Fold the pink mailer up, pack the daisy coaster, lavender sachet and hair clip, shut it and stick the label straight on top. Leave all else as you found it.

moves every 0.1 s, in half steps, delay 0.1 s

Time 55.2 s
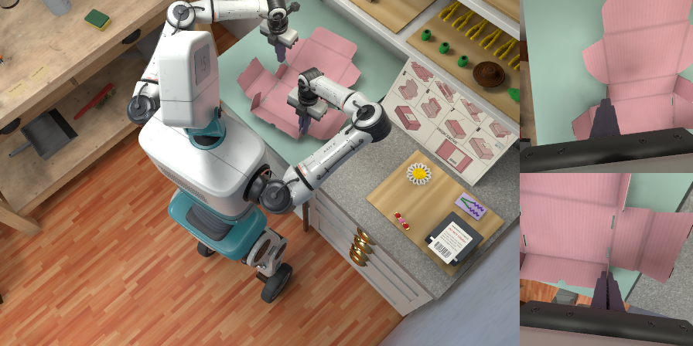C565 R497870454490599486580500441002e540771406 L479856522500600500580500440000e407775506

L500508500
L500518500
L498524500
L498524500
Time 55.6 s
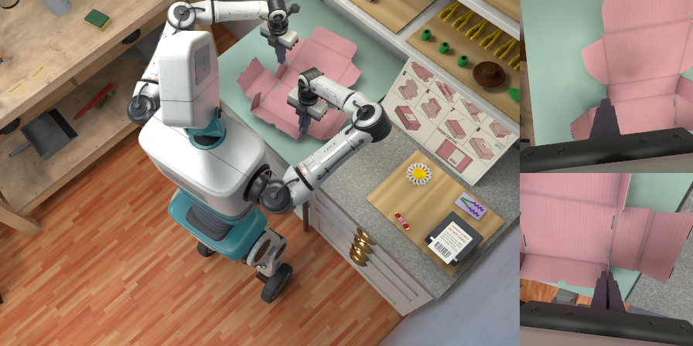C565 R497870453490599486581500441002e540771406 L479859522500600500580500441000e407776506

L494514491
L487502476
L479502466
L476504464
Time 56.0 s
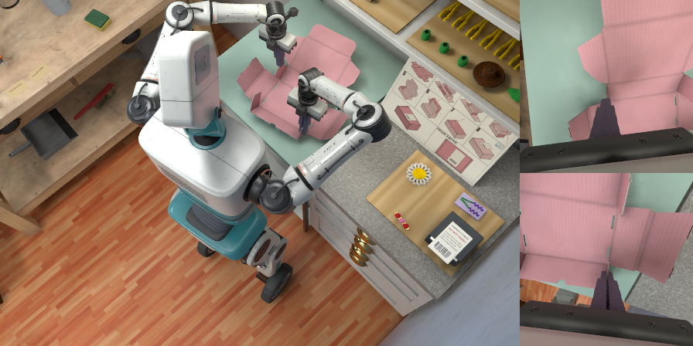C565 R497870453490599486580500441002e540771406 L477859518501600501580500441000e404775507

L476508464
L478510464
L477512466
L477514468
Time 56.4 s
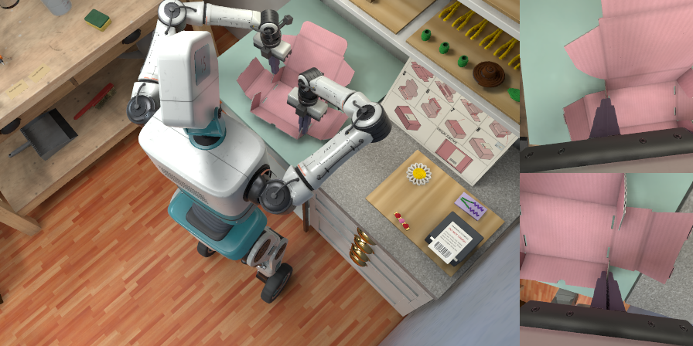C565 R497870453490599486581500441002e540771406 L472861510501600501580500441000e399774508

L477516468e484492501
L477518468
L480524473
L486524482
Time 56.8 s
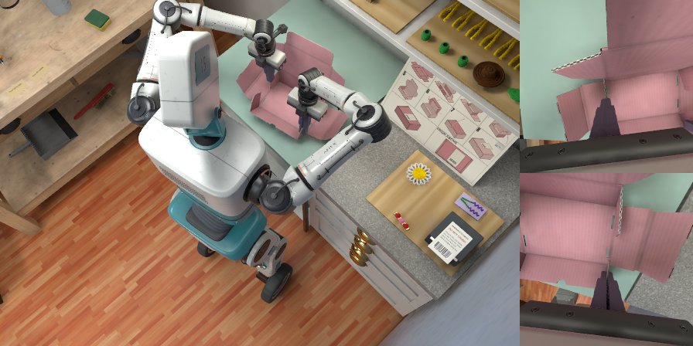C565 R497870453490598486581500441002e541771406 L468864504501600501580500441000e396773508

L492520491
L496514499
hold
hold
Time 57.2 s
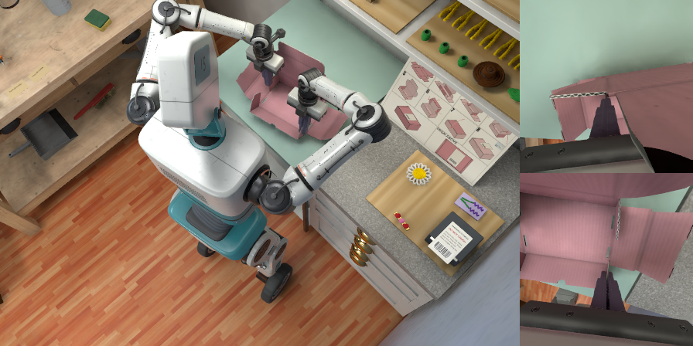C565 R497870453490599486581500441002e540771406 L467865503501600500580500440000e396773509

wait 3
R502500502
hold
hold
R500502502500500500528
hold
hold
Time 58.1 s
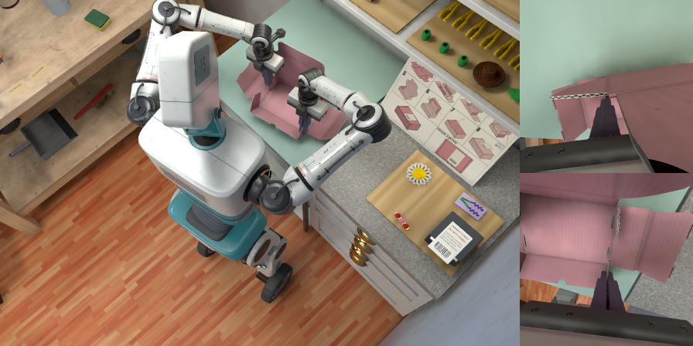C565 R497870453490599486581500441002e541771406 L467865503501600500580500441000e396773509

hold
hold
R502500500
hold
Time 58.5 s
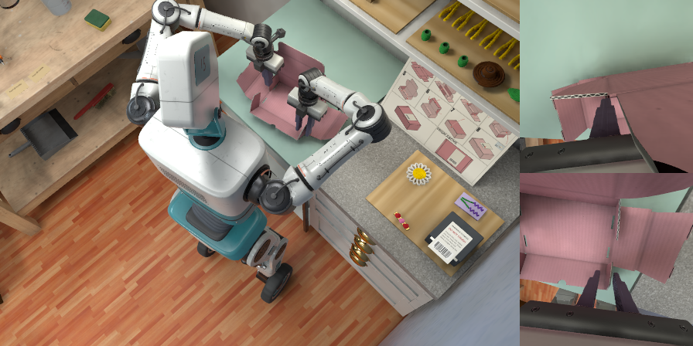C565 R497870454490599486581500441030e541771406 L467865503501600500580500441000e396773509

R504482499505500495500
R508454498512500489500
R510438500518500488500
R510438498518500488500
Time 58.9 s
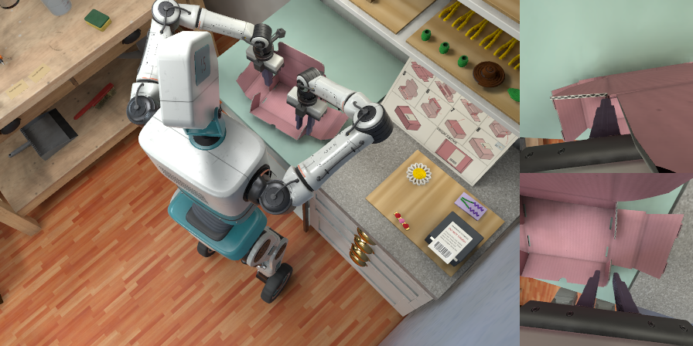C565 R498863453495600493581500441030e541764400 L467865503501600500580500441000e396773509

R508458498511500492500e495462476
R504484501
hold
R500502502500500500470
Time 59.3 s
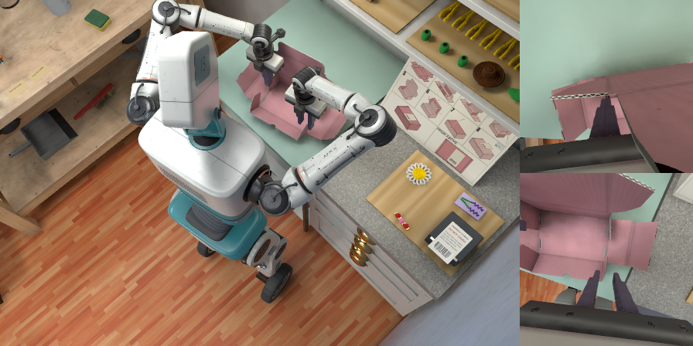C565 R499855453500600500581500441030e541759397 L467865503501600500580500441000e396773509

hold
hold
hold
hold
hold
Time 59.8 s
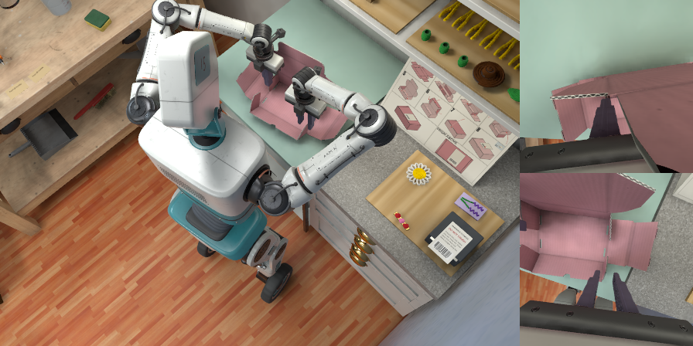C565 R499855453500600500581500441030e541759397 L467865503501600500580500441000e396773509

hold
hold
hold
hold
R500512502
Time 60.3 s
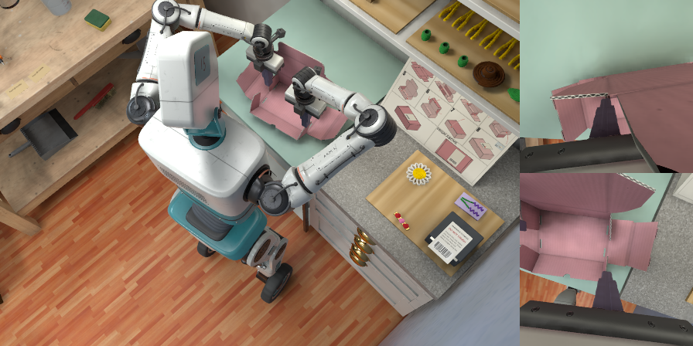C565 R499855453500600500581500441000e541759397 L467865503501600500580500441000e396773509

R500522502
R500524502
R503518504
R509510513
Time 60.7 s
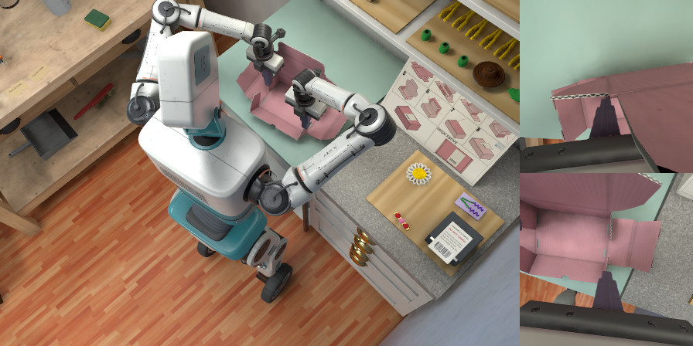C565 R499859453500600500581500441000e541761398 L467865503501600500580500441000e396773509

R515508523
R518510529
R520512529
R520512529
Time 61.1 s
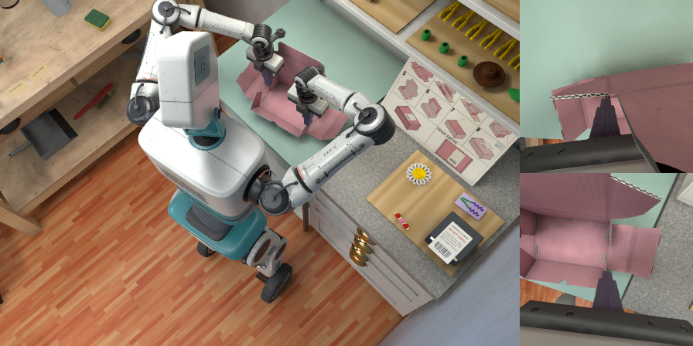C565 R502860458500600500581500441000e541763401 L467865503501600500580500441000e396773509

R520514529
R520516529
R520516527
R519520525
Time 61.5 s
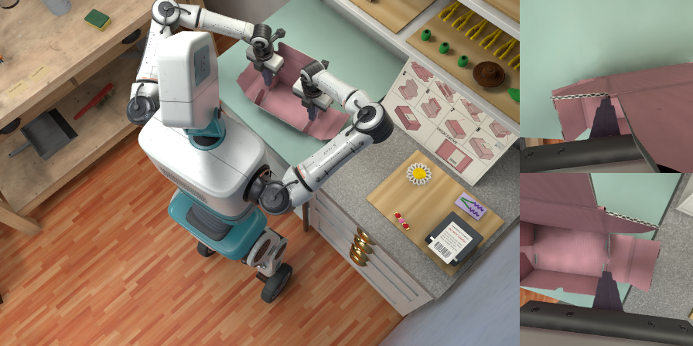C565 R506862464499600500581500441000e540767403 L467865503501600500580500441000e396773509

R517520525
R517516521
R515510515e495500507
R510508508e495496505
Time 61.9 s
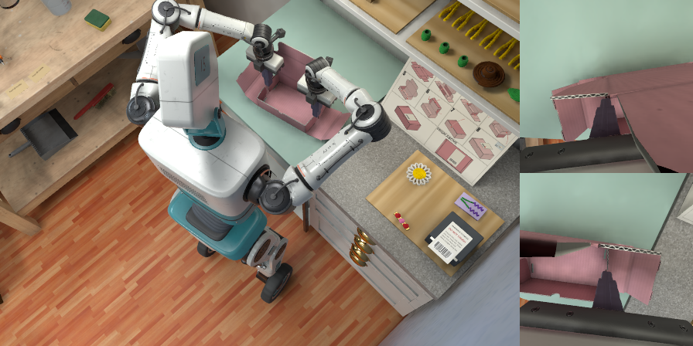C565 R510865468499600500581500441000e540769406 L467865503501600500580500441000e396773509

R501510506e499504504
R491508508
R486506509
R489506506
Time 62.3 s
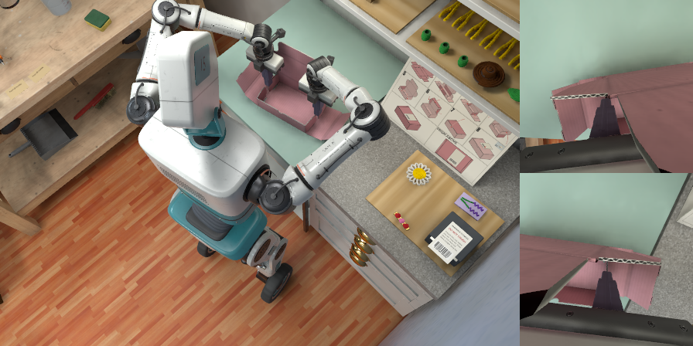C565 R509866470500600501581500441000e539769407 L467865503501600500580500441000e396773509

hold
hold
hold
L500502500500500502513
R500508498 L498496498500500502526
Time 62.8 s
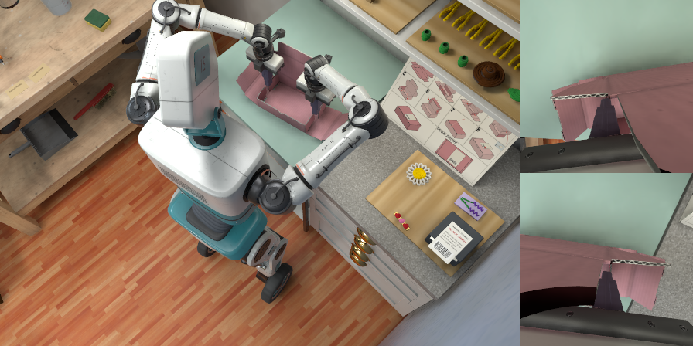C565 R509866471500600501581500441000e538769408 L467865503500600500580500441000e396773509

L497488496
L497488496
R500508498 L497510496
L499536494
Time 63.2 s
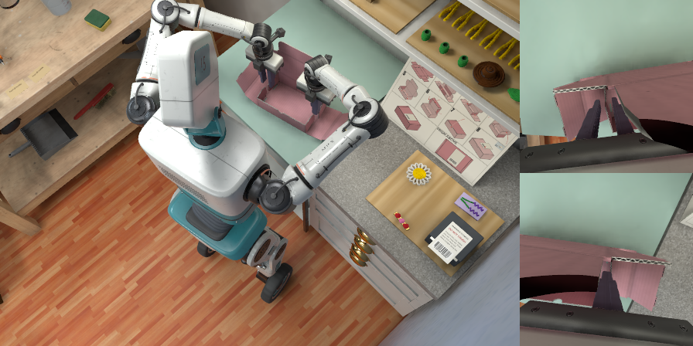C565 R509866471500600501581500441000e538769408 L466864502500600501580500441026e395773509

L503546493
L505540495
L504524497500498498500
hold
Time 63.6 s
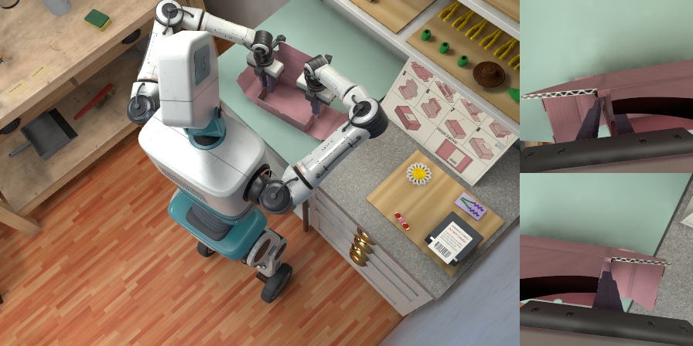C565 R509866471500600501581500441000e538769408 L466872501500600500580501441026e397777509

L500500502500500500500
L500500502500500500474
hold
hold
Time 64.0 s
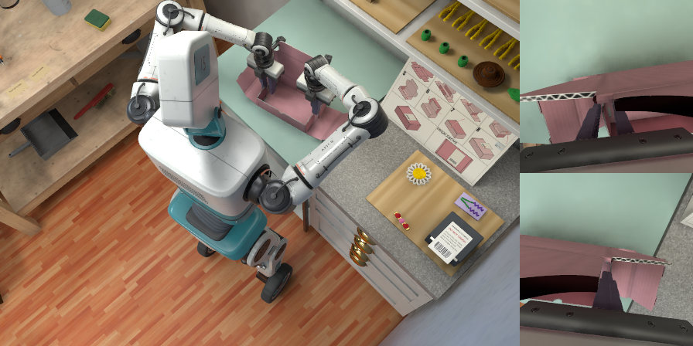C565 R509866471500600501581500441000e538769408 L466873501500600500581500441026e397777509

hold
hold
hold
hold
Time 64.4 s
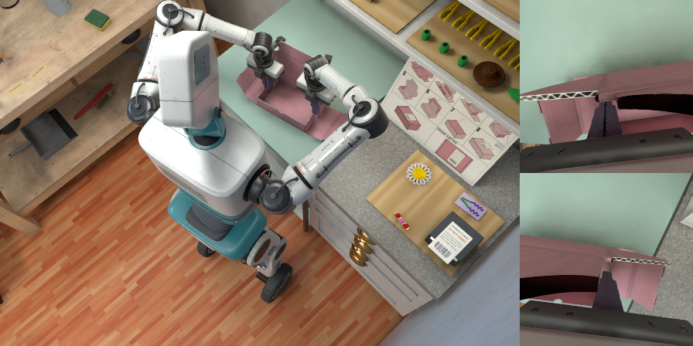C565 R509866471500600501581500441000e538769408 L466873501500600500581500441002e397777509

hold
R510470490502500498510
R525436481505500495520
R548442468516500489500
R568470451525500483538e534462405
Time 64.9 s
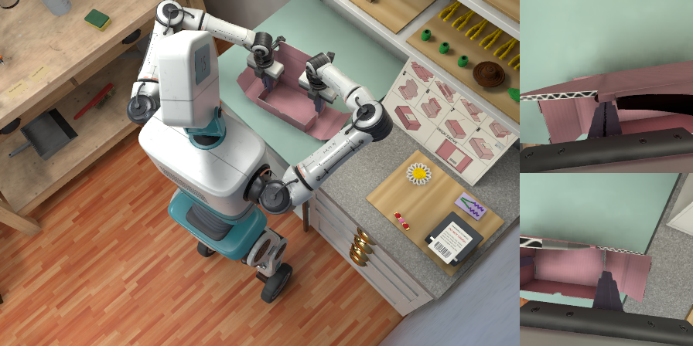C565 R515857466505600507581500441004e542763398 L466873501500600500581500441002e397777509

R576484444529500480500e535474391
R576488444529500480528e541510383
R576490444528500478500e544544377
R577496446528500478500e537568374
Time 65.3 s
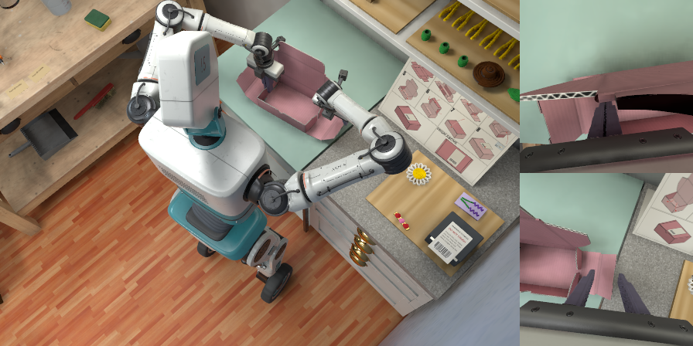C565 R532853454521593529581500441054e551765372 L466873501500600500581500441002e397777509

R570518451530500478500e525586383
R557540462528502478500e514596401
R532558479523502483500e507580443
R505564497516500489500e505550493
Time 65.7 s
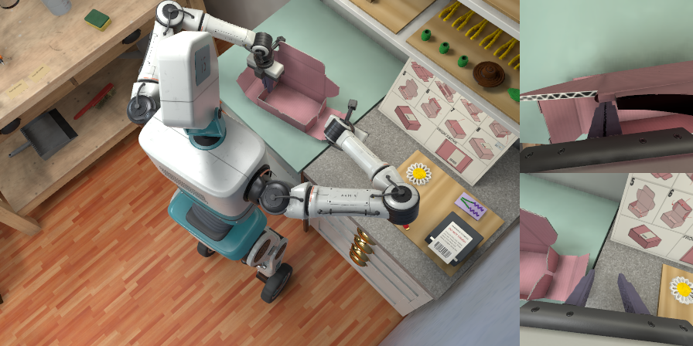C565 R543861445534581547580501441054e555784350 L466873501500600500581500441002e397777509

R473540520512500498500e506526531
R452510536510500508500 L500500500
R447488539511500516500
R447480539512500518503
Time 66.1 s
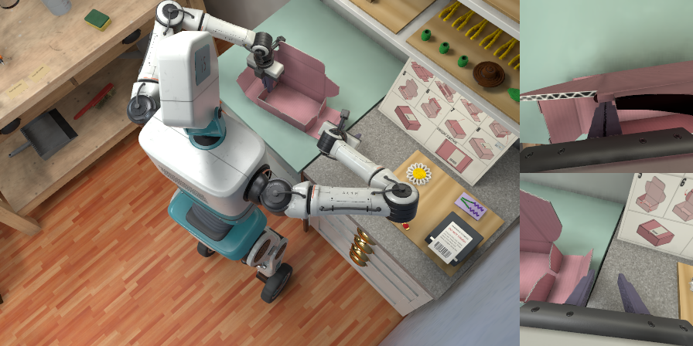C565 R535865451530578554580510441053e556787357 L466873501500600500581500441002e397777509

R447476539512500518503
R445474540514500520503
R443476540517498521503
R443484540515498522503e501500524
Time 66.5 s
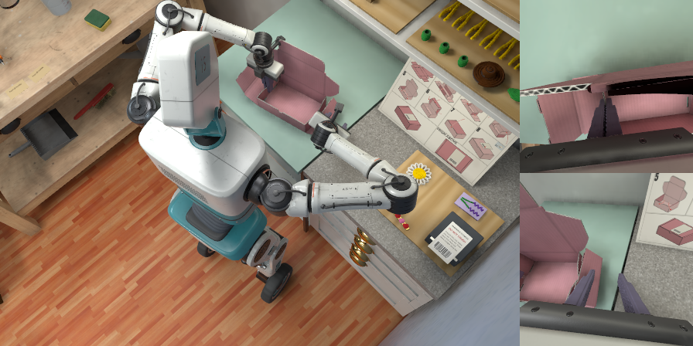C565 R523860460519576562577528443056e556788363 L466872501500600501581500441002e397777509

R449498539515500522500
R452512536517500521500
R461516528508498511500
R468514523497498496500
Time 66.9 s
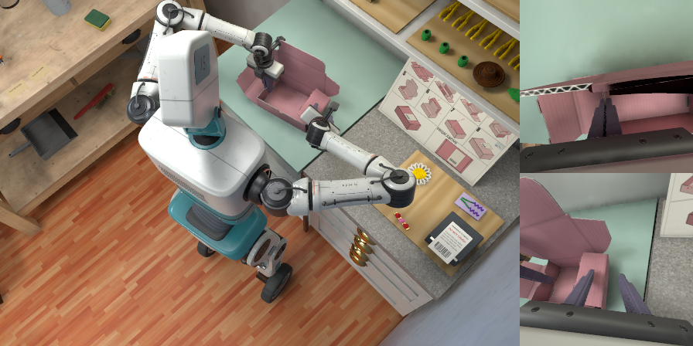C565 R512861468509571570573543446057e556791369 L466872501500600501581500441002e397777509

R464512526489500486500
R462514526486500480500
R477522517481500475500
R496530503478500472500e469484586
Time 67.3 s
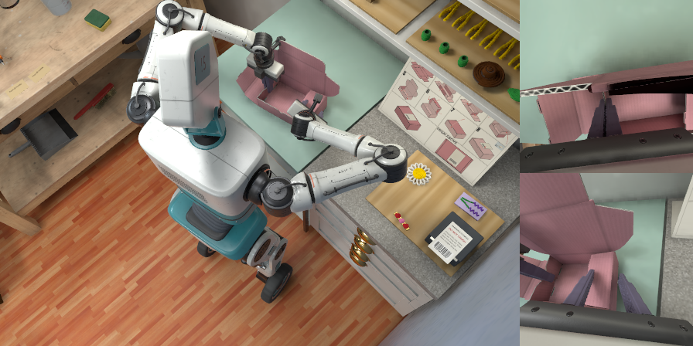C565 R505864473520576562577527443057e551791390 L466873501500600501581500441002e397777509

R511530492480500471500
R516526489482500473484
R516528489486500480500
R514526491489500488500
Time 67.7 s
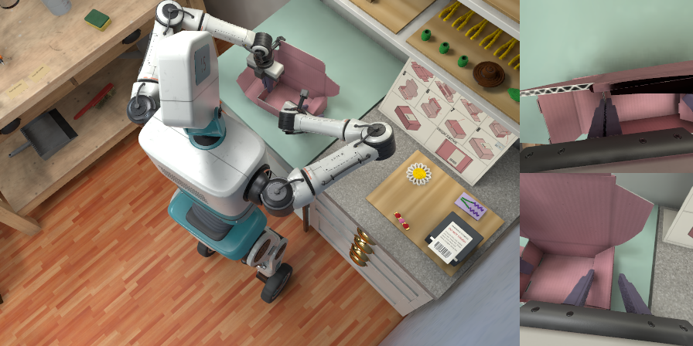C565 R508870471534578552581504441057e546789402 L466873501501600501581500441002e397777509

R509518494493500493500
hold
hold
R502502500500500500460
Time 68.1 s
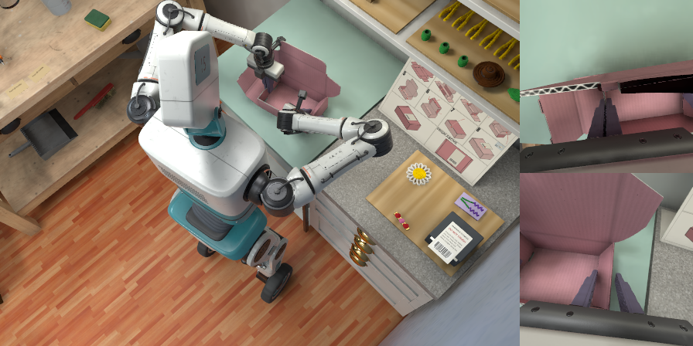C565 R509872470536579550581500441041e545790404 L467872501501600501581500441002e397777509

hold
hold
hold
hold
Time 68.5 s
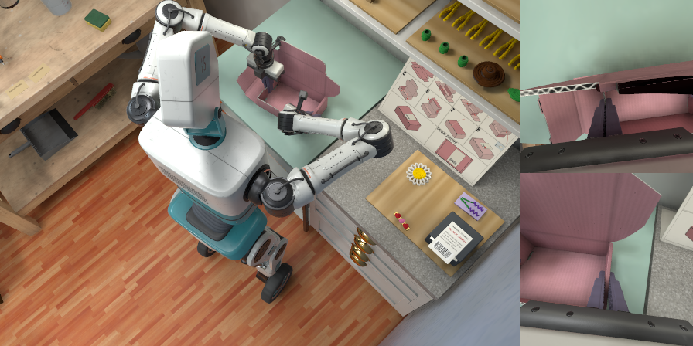C565 R509872470536579550581500441009e545790403 L466872501500600501581500441002e397777509

hold
hold
L500500500498500500522
hold
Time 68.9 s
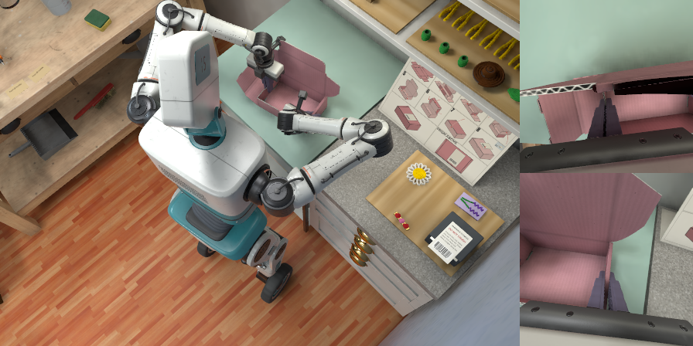C565 R509872470536579549581500441008e545790403 L466872501500600500581500441002e397777509

hold
hold
hold
hold
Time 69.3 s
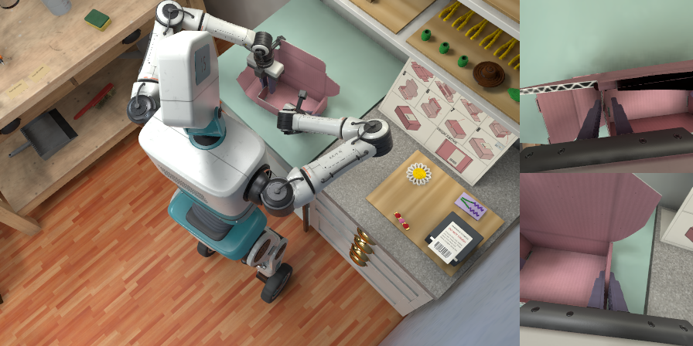C565 R509872470536579550581500441008e545790404 L466872501500600500581500441024e397777509

L500478500
L500440500
L507416494500500498497e490458492
L522418485497502495497e496462491
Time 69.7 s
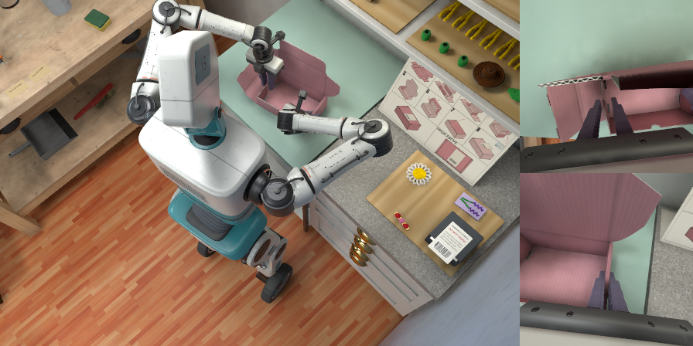C565 R509872470536579550581500441008e545790404 L467861500501600500581499441024e395771508

L544440475492502489500e507480493
L569468459484500481500e518506498
L584486450483500477491e527520501
L587492447485500478500e534518497
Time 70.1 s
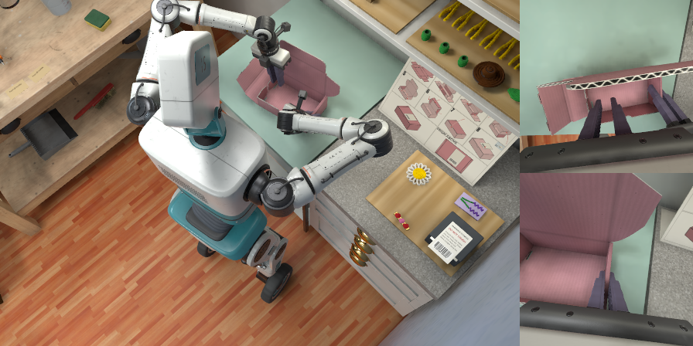C565 R509872470536579550581500441008e545790404 L481852492513599490579483442012e398771507

L585498446488500482496e545514491
L583502446492500489500
L579508445497500495494
L577510446
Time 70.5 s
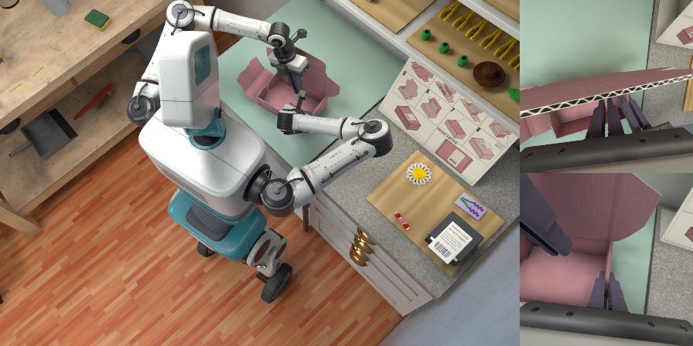C565 R509872470536579550581500441008e545790404 L499853480521596484578473443000e412774504

L564518454500500498500
L545532468
R500504500 L525538483
R500514500 L509534494
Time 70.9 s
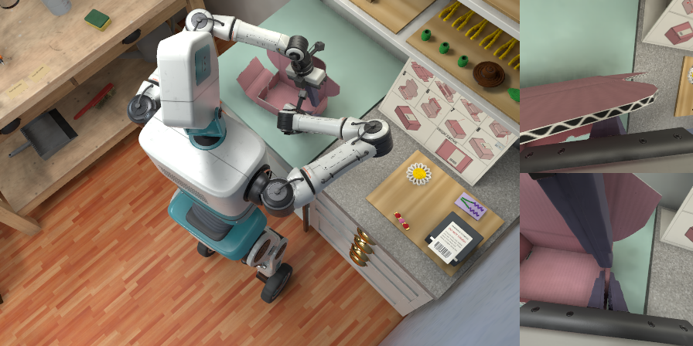C565 R509872470536579550581500441008e545790404 L510859472522596483577473443000e423778498

R500520500 L498528502
R500528500 L497522505
R500534498 L495522507
R500540498 L493528507
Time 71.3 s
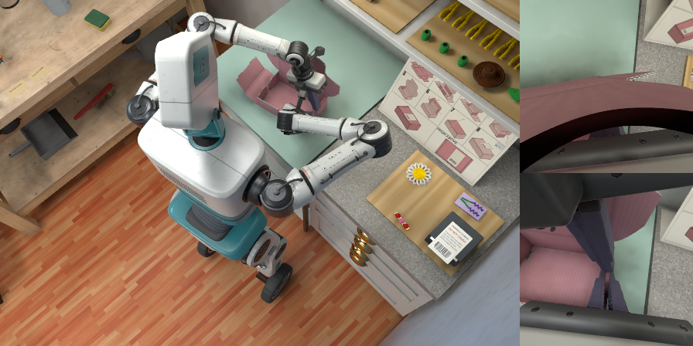C565 R509872470537579550581500441008e545790404 L510861472524596483577471443000e423780499

R500546498 L492536510
R500552498 L490542510e504508499
R500552498 L490544510
R500552498
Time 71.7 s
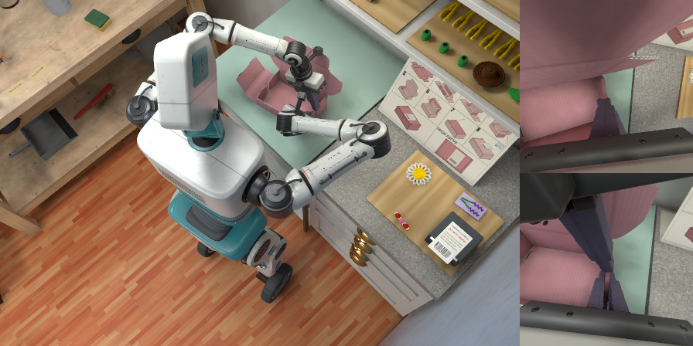C565 R509873471538577551581500441009e545791404 L509862472525595483577469443000e422780500

hold
L492542510
hold
hold
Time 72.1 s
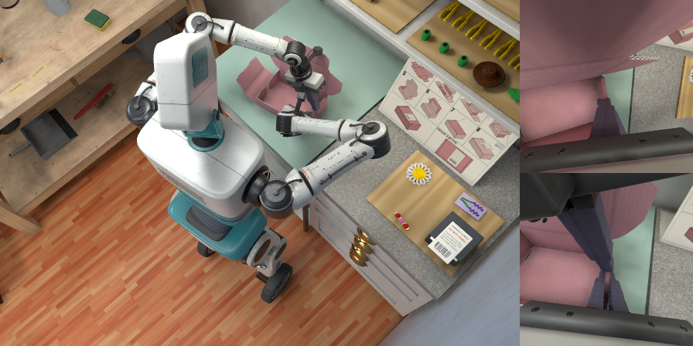C565 R509873471538577551581500441009e545792404 L509862472525595482577469444000e422780500

hold
R500546498 L494496511504500507500
R500542498 L489458517506498507515
R499540496 L466446533507498505500
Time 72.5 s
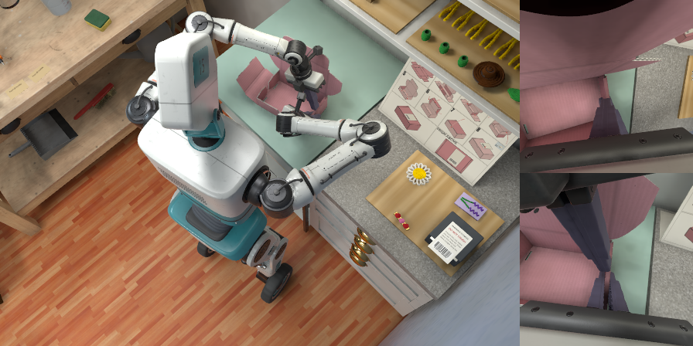C565 R509873471538577551581500441009e545792404 L508858473523596484578472444000e421778500

R500536498 L431468551511498506530
L415488562514498507500
L411494563512500508533e427468521
L410496561512500508500
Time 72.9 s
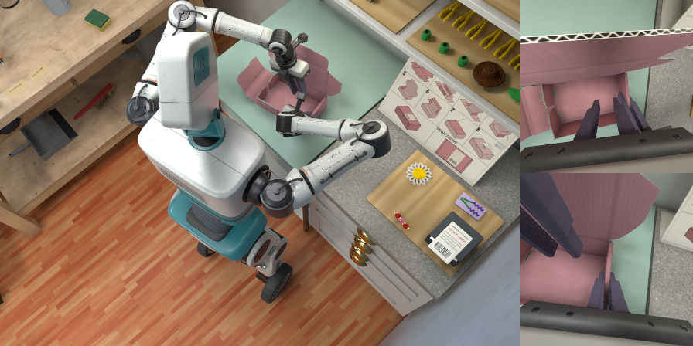C565 R509873471538577551581500441009e545792404 L490853485519598494579481442046e406770505

L410498561514498507509
L413496563515498505500
L413494565517498503500
L415492564520498498500e408480500
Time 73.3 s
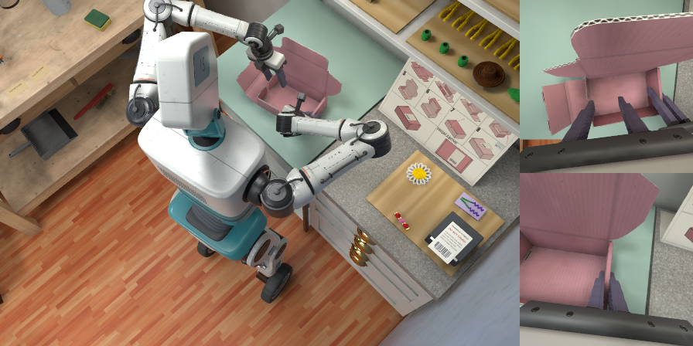C565 R509873471538577551581500441009e545792404 L470851499517598506581490442055e387766508

L415488564525498495500
L415486564527498494500
L417488564527498492500
L417494564529498490500
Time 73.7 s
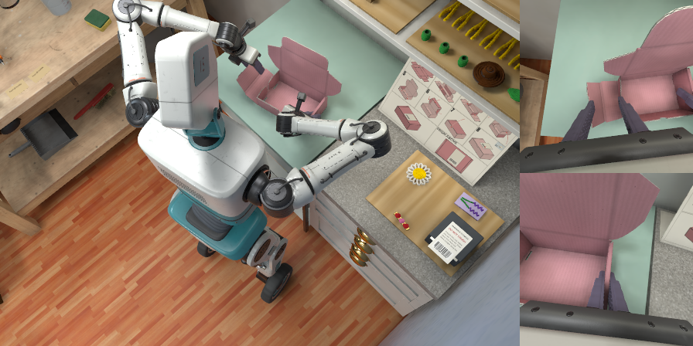C565 R509873471538577551581500441009e545792404 L451848513523594526581496441055e364765506

L421504561530498488500e387554476
L437530550528500486500e399578476
L457558537526500487500e429580480
L480576520520498490500e466570493
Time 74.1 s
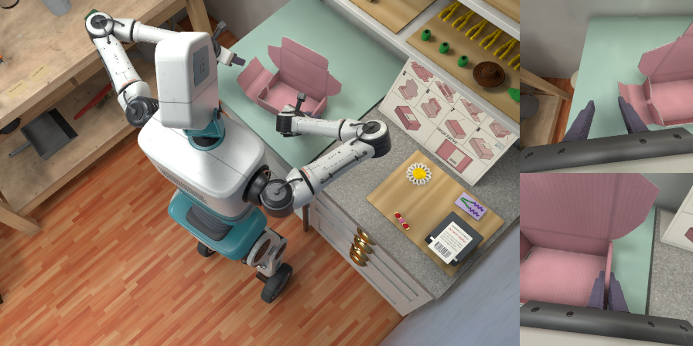C565 R509873471538577551581500441009e545792404 L436854523533583545581500441055e341780501

L503576504511498492500e499552506
L531546483502500489500e522524516
L553512469493500485500
L563490461486500482500
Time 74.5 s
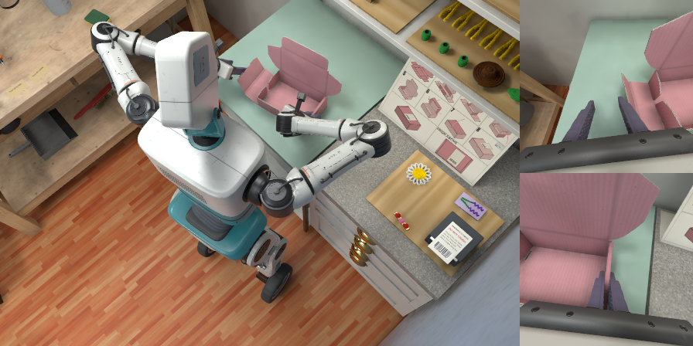C565 R509873471538577551581500441009e545792404 L441863519540578547581493442054e345787503

L563480459483500479500
L567480458480502473500
L567488458478502472500
L561502461480502471500
